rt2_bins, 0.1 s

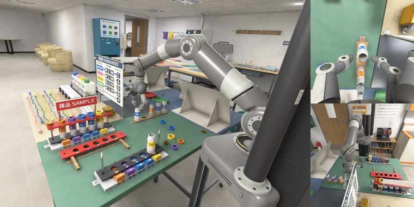R 708 275 917, 3 1 -100, 94 35 3, 50, tips 0 -37 176, 30 125 157, 0 35 178, -30 125 157. Base. Camera -275 549 1347, 86 -35 -37, -35 -94 8

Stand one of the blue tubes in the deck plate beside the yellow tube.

0 128 128 118 128 128 128 202 128 128 128 128 128 128 128 128 128 128 128 128 128 128 128
